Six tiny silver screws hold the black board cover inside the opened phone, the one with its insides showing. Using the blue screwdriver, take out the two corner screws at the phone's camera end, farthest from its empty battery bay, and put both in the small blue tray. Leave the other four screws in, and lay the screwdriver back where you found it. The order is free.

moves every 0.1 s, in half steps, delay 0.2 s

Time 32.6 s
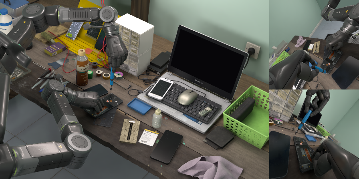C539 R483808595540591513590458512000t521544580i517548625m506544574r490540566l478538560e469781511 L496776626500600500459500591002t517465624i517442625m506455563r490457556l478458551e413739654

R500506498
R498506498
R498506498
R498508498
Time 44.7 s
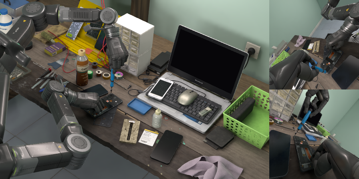C539 R483809595540591513590458512000t521544580i519540621m506543574r490540566l478538560e468782511 L496778626500600500459500591002t517466624i516442625m507455562r490457556l478458551e413737653

Ri499506503
Ri499507503
R500502498i499505502 L500504498
Ri499504501 L500502498t502478492i504523490
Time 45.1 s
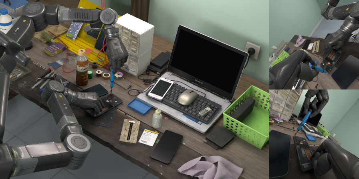C539 R483809595540591513590458512000t521544580i518543623m506543574r490540566l478538560e468782511 L496778626500600500459500591002t517466624i516442625m507455562r490457556l478458551e413738654

Ri499503501 L498496498
L498494498
hold
Ri499503501
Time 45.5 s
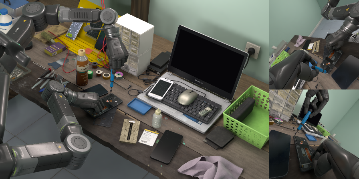C539 R483809595540591513590458512000t521544580i517548624m506543574r490540566l478538560e468782511 L496778626500600500459500591002t516466624i518443626m507455562r490457556l478458551e413737653

Ri500499500 L498498496
hold
Lt505478491
Ri500499500
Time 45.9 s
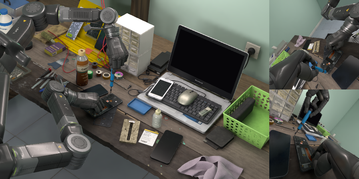C539 R483809595540591513590458512000t521544580i517549625m506543574r490540566l478538560e468782511 L496777626500600500459500591002t515466624i518443626m507455562r490457556l478458551e413737653

L500500498
L504500498
L504502496
L502504496
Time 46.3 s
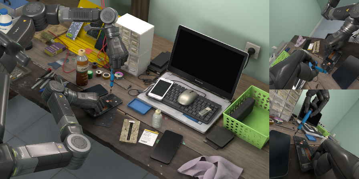C539 R483809595540591513590458512000t521544580i517547624m506543574r490540566l478538560e468782511 L497777626500600500459500591002t515466624i518443626m507455562r490457556l478458551e413737653

L498506498
L498506498
L498506498
Lt506478491
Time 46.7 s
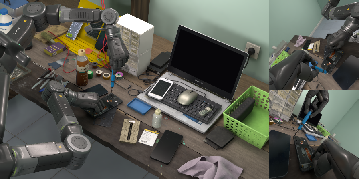C539 R483809595540591513590458512000t521544580i517547624m506543574r490540566l478538560e468782511 L497778626500600500459500591002t515466624i518443626m507455562r490457556l478458551e414737653

hold
hold
Ri500502501 L498498498
L498494498
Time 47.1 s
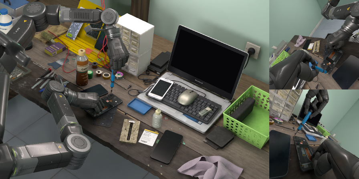C539 R483809595540591513590458512000t521544580i517547624m506543574r490540566l478538560e468782511 L497778625500600500459500591002t516466624i519443626m507455562r490457556l478458551e414737653

L498494498
hold
hold
Ri500499500
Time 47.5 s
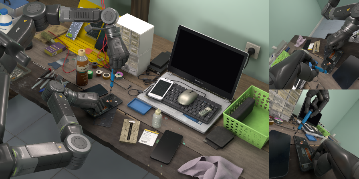C539 R483809595540591513590458512000t521544580i517548625m506543574r490540566l478538560e468782511 L497778626500600500459500591002t517466624i518442626m507455562r490457556l478458551e414737653

hold
L502500496
L506500494
hold
hold
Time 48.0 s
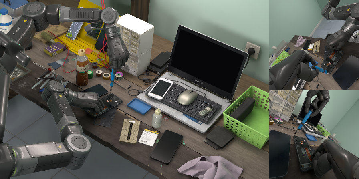C539 R483809595540591513590458512000t521544580i518547624m506543574r490540566l478538560e468782511 L497777625500600500459500591002t517466624i518442626m507455562r490457556l478458551e414737653

hold
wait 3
L498502498
L498504498
L498504498
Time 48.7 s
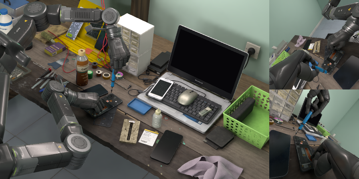C539 R483809595540591513590458512000t521544580i518547624m506543574r490540566l478538560e468782511 L498777625500600500459500591002t517466624i518442626m507455562r490457556l478458551e415737653

L498506498
L498508498e504510502
hold
hold
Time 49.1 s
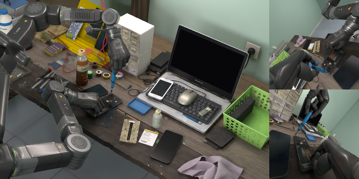C539 R483809595540591513590458512000t521544580i518547624m506543574r490540566l478538560e468782511 L498778625500600500459500591002t517466624i518442626m507455562r490457556l478458551e415737653

Ri499502500
L498504498
hold
L494504500498500498500
Ri499503501 L492504502498500494500
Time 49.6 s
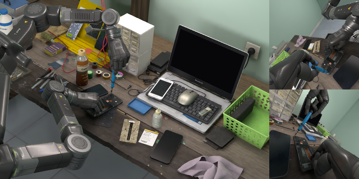C539 R483809595540591513590458512000t521544580i517546624m506543574r490540566l478538560e468782511 L498778625501600500459500591002t517466624i518442626m507455562r490457556l478458551e415738653

L490506502496500494500
Ri499504501 L488506503496500494500
L488508503496500494500t505479492i502524489
L490510502498500492500
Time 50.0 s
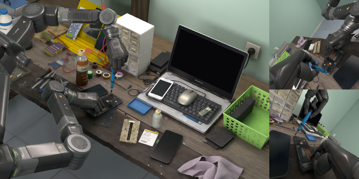C539 R483809595540591513590458512000t521544580i517547624m506543574r490540566l478538560e468782511 L497778626504600498459504591002t517466624i518442626m507455562r490457556l478458551e413739654

Ri499504501 L494512502
L498514500i504522490
Ri499505501 L498516500
L498516500
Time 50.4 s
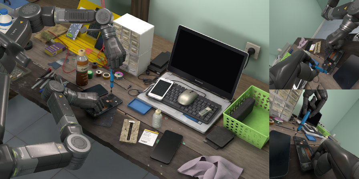C539 R483809595540591514590458512000t521544580i517547624m506543574r490540566l478538560e468782511 L496779626509600496460507591002t518466624i516442625m507455562r490457556l478458551e409741656

L498516500
Ri499505502 L498516500500500502500
hold
Ri499504501 Lt503479492
Ri499503500
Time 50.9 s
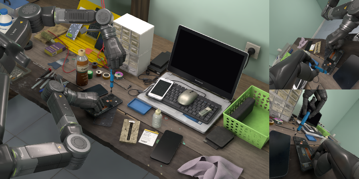C539 R482808595540591514590458512000t521544580i517549625m506543574r490540566l478538560e468782511 L496779626508600496460507591002t518465624i516442625m507455562r490457556l478458551e409741656

Ri499503501 L498516500500498502500
Ri500501500 L498516500500484502500
Ri500499500 L498516500502468500500
Ri500498500 L498516500502460500500t502479492i505523490
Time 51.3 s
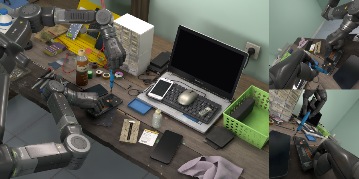C539 R482808595540591514590458512000t521544580i516554626m506543574r490540566l478538560e468782511 L496779626508600496458507591002t518465624i516442625m507455562r490457556l478458551e409741656

Ri500497499 L498518500500460502500
L498518500500460502500
Ri501495499 L498518500500460502500
L498516500500460500500
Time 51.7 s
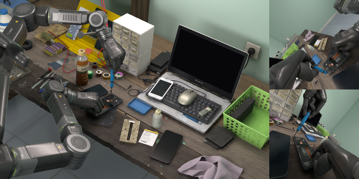C539 R483808595540590514590458512000t521544580i517552626m506543574r490540566l478538560e468782511 L496779626509600498435507576002t516465623i516442625m507455562r490457556l478458551e403741657

Ri501496499 L498516500500462500500
Ri501495498 L496518500500476502500
hold
Ri500494498
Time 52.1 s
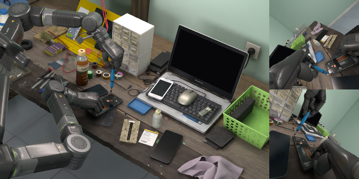C539 R483808595540590514590458512000t521544580i517551626m506543574r490540566l478538560e468782511 L496779626510600501417508556002t515465623i516442625m507455562r490457556l478458551e398742658

Ri501491497
L498518500502496502500
Ri501493498 L498518500502482502500
L496518500502468502500
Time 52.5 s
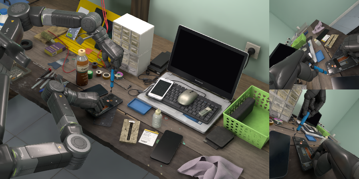C539 R483808595540590514590458512000t521544580i517549625m506543574r490540566l478538560e468782511 L496779627510600501416508554002t515465623i516442625m507455562r490457556l478458551e398742658

Ri501495498 L496518500500462502500
L496518500500460502500
Ri500497499 L498518500500460502500e498506502
L498518500502460502500
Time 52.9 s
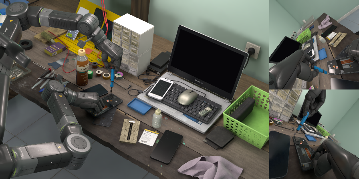C539 R483808595540590514590458512000t521544580i518546624m506543574r490540566l478538560e468782511 L496779627509600503406508534002t516465623i516442625m507455562r490457556l478458551e396741658

L496518500502458502500
Ri500498499 L496518500500462502500
Ri500498499 L498518500500476502500
hold
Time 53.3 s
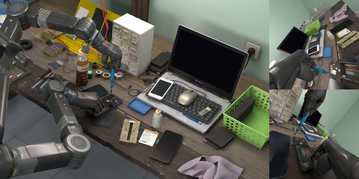C539 R483808595540590514590458512000t521544580i517546624m506543574r490540566l478538560e468782511 L496779627508599506400508505002t516465623i516442625m507455562r490457556l478458551e397741658

hold
Ri500499500 L496518498
L496518498500498502500
L496514498500490502500t504480492i505524489
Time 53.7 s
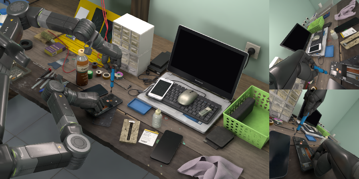C539 R483808595540590514590458512000t521544580i518546624m506543574r490540566l478538560e468782511 L496779627508599507400508499002t516465623i516442625m507455562r490457556l478458551e397740658

Ri500500499 L496510500500482502500
Ri500500499 L498508500500474502500
Ri500499499 L498504500500470502500
Ri500499500 L498504498502478502500
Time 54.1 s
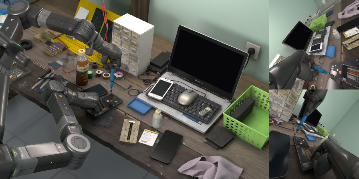C539 R483808595540591513590458512000t521544580i517547624m506543574r490540566l478538560e468782511 L496779627507599507401508490002t516466623i516442625m507455562r490457556l478458551e398739658

hold
hold
hold
Ri500498500 L496506498502456502500
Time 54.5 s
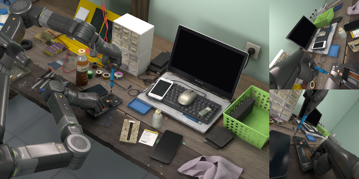C539 R483809595540591513590458512000t521544580i517547624m506543574r490540566l478538560e468782511 L496779627506599508403507478002t517466623i516443625m507455562r490457556l478458551e400737657

L496506496502412502500t502479492
L498504492504394500500e594448456
Ri500501500 L498504494506392500500
Ri500501500 L498506496506392502500
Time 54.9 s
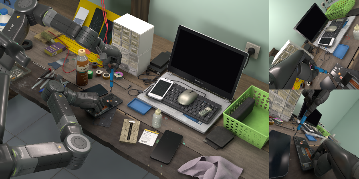C539 R483809595540591513590458512000t521544580i518546624m506543574r490540566l478538560e468782511 L495779627501599510419507442002t517466623i516443625m507455562r490457556l478458551e407732654

L500506496506392504500
L500506498504392504500e589470426
Ri499502501 L500504498502398502500
L498504498502434502500
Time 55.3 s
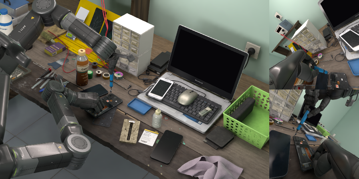C539 R483809595540591513590458512000t521544580i518545624m506543574r490540566l478538560e468782511 L495779627492599510484509402002t516466623i516443625m507455562r490457556l478458551e427723642

hold
Ri499503501
Ri499503501
Ri499503501 L498504498t501481493i504522490
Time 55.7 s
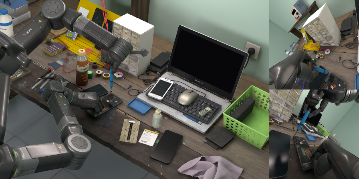C539 R483809595540591513590458512000t521544580i517546624m506543574r490540566l478538560e468782511 L495778627488599507522510403002t516466623i516443625m507455562r490457556l478458551e437721633

L498498498t501483494i504520491
L498492500500506500500t501485495i503519492
L498492498500542500500t501486496i501518493
Ri500499500 L498494498500582500500t503486496i500516494
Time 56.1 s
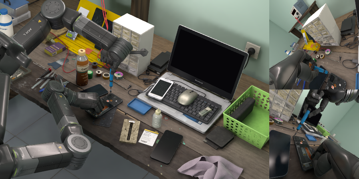C539 R483809595540591513590458512000t521544580i517549625m506543574r490540566l478538560e468782511 L495778627488599507521510403002t515466624i519443625m507455562r490457556l478458551e437721633

L496498496500604500500i502515495
L496500496500606498500t503485496i502514495e413522566
L498502496500606498500
L498502498500606500500i502514494
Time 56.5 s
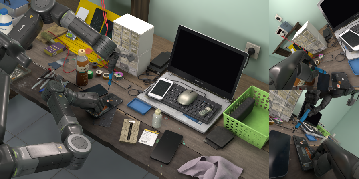C539 R483809595540591513590458512000t521544580i517548625m506543574r490540566l478538560e468782511 L495777627493599513463509408004t515468624i516443625m507455562r490457556l478458551e426719640

L498502498500606500500
L498500498500604498500
L498500498498596498500t502486495i502513495
L498500500498588498500e445554523
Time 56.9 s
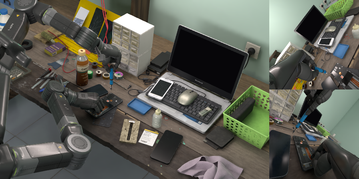C539 R483809595540591513590458512000t521544580i517548625m506543574r490540566l478538560e468782511 L495777627504599514408509461004t515468624i516443625m507455562r490457556l478458551e407729653

L500500500498584498500
L500500502498582500500
L500498502500582500500t502486496
L498500500500582500500
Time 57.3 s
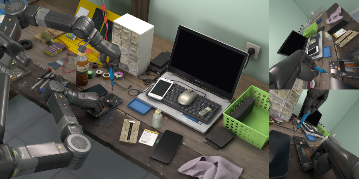C539 R483809595540591513590458512000t521544580i517548625m506543574r490540566l478538560e468782511 L495777627511599508403509525004t515468624i516443625m507455562r490457556l478458551e395739658

L498500500498584500500e538504496
L500500500498590500500i502512495
L500502500500598500500
Ri500499500 L500500496500584498500
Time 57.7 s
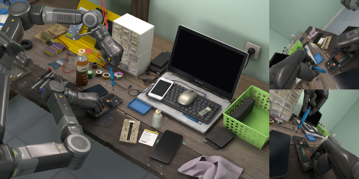C539 R483809595540591513590458512000t521544580i517548625m506543574r490540566l478538560e468782511 L495777627513599500435509576004t515468624i516443625m507455562r490457556l478458551e398740658

L500500494498546498500
L498500498500514500500
hold
hold
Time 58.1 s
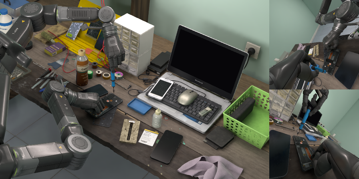C539 R483809595540591513590458512000t521544580i517547624m506543574r490540566l478538560e468782511 L495777627513599493477510597004t515467624i516443625m507455562r490457556l478458551e411739655

L498502496500500500500
hold
L500502494508500508500e516498495
L500504492515500515500
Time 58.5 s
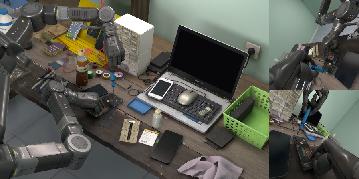C539 R483809595540591513590458512000t521544580i517547624m506543574r490540566l478538560e468782511 L495777627513599493477510597004t515467624i516443625m507455562r490457556l478458551e411738654

L500504492513500513500
hold
hold
hold
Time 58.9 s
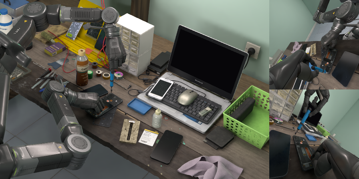C539 R483809595540591513590458512000t521544580i517546624m506543574r490540566l478538560e468782511 L495778626505600501477501597004t515467624i516443625m507455562r490457556l478458551e415737653

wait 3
L498502496
L498504496
L498506498
L498506498
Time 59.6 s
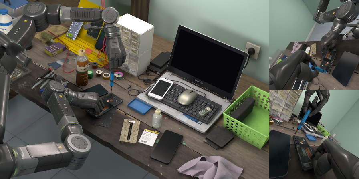C539 R483809595540591513590458512000t521544580i517546624m506543574r490540566l478538560e468782511 L495778626505600501477501597004t515467624i516443625m507455562r490457556l478458551e415737653

L498506498
Ri500502501
hold
hold
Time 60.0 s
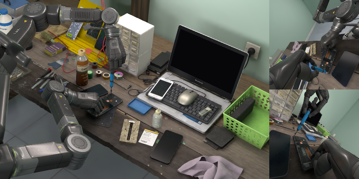C539 R483809595540591513590458512000t521544580i517547624m506543574r490540566l478538560e468782511 L495779626505600501477501597004t515467624i516443625m507455562r490457556l478458551e414737653

L500504498500458502500
L500504498500416502500
Ri499501500 L498504498500400500500
L500504498502402498500
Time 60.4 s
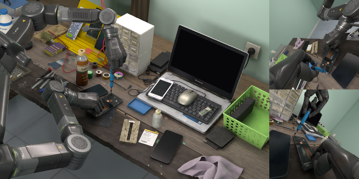C539 R483809595540591513590458512000t521544580i518548625m506543574r490540566l478538560e468782511 L495779626504600502458500591004t515467624i516443625m507455562r490457556l478458551e412737654

Ri499500500 L502504496502406498500
Ri499502501 L502504496500410498500
L502504498500410500500
Ri499500500 L500504500500410500500
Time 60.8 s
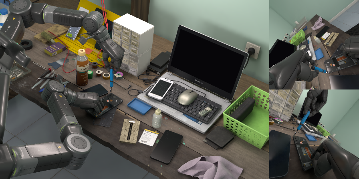C539 R483809595540591513590458512000t521544580i517549625m506543574r490540566l478538560e468782511 L496779626502600505409500542004t515467624i516443625m507455562r490457556l478458551e400736657

Ri500499500 L500504500502408500500e523466485
L500504500502402500500
Ri500499500 L500504500502396500500
L500504500502394500500e574444455
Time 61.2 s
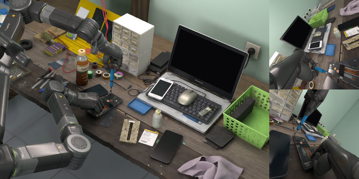C539 R483809595540591513590458512000t521544580i517549625m506543574r490540566l478538560e468782511 L496779626499600504403500477003t515467624i516443625m507455562r490457556l478458551e401731655

Ri500499499 L500504502502394500500t502485495i502511496
L498504502502394500500
L496504500502394502500
L496504500502392502500
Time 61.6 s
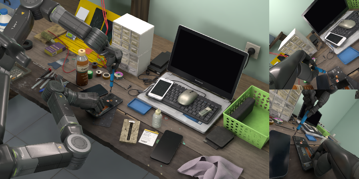C539 R483809595540591513590458512000t521544580i517547624m506543574r490540566l478538560e468782511 L496779627496600502446500416003t515467624i516443625m507455562r490457556l478458551e415719646

L496502500502402502500e570496449
L496496498502442502500
L498492496502488502500
L498492496500542500500
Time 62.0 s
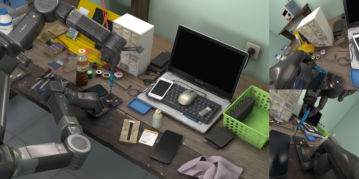C539 R483809595540591513590458512000t521544580i518546624m506543574r490540566l478538560e468782511 L496778627495600500514501401003t515467624i516442625m507455562r490457556l478458551e430715634

Ri499503501 L500496496500584500500
L498498496500602500500
Ri500502501 L500500494498604498500
L500500494498604498500
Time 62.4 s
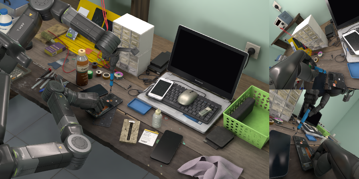C539 R483809595540591513590458512000t521544580i517546624m506543574r490540566l478538560e468782511 L496777627494600502476501403003t515467624i516442625m507455562r490457556l478458551e426714637

L498502494500604500500
L498500494500604500500
L498500496498604498500
L498500496498598498500
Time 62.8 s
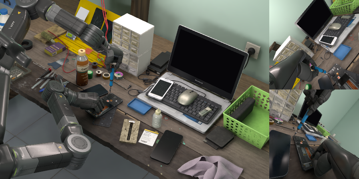C539 R483809595540591513590458512000t521544580i518548624m506543574r490540566l478538560e468782511 L496777627496600505415500447003t515467624i516442625m507455562r490457556l478458551e409721649

L498500498498592498500
L498500498498590498500
L498500498498588500500e502528508
L498500498498588500500
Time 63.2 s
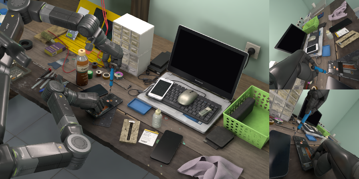C539 R483809595540591513590458512000t521544580i518548625m506543574r490540566l478538560e468782511 L496777626501600506401500515003t515467624i516442625m507455562r490457556l478458551e399731655

L496502498498590500500
L496500498498596500500
L496500498500600500500
L498500496498590498500
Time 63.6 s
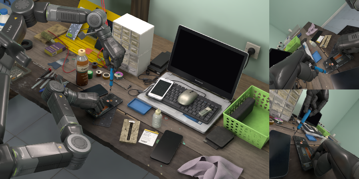C539 R483809595540591513590458512000t521544580i518548625m506543574r490540566l478538560e468782511 L495777626503600503431500572003t515467624i516442625m507455562r490457556l478458551e402735656

L498500496498554498500
L498500498500520500500
hold
hold
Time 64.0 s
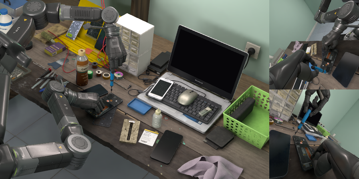C539 R483809595540591513590458512000t521544580i518548624m506543574r490540566l478538560e468782511 L495777626505600500476501597003t515467624i516442625m507455562r490457556l478458551e414735653

L498502498
hold
L498502498
L498504498
L500506496
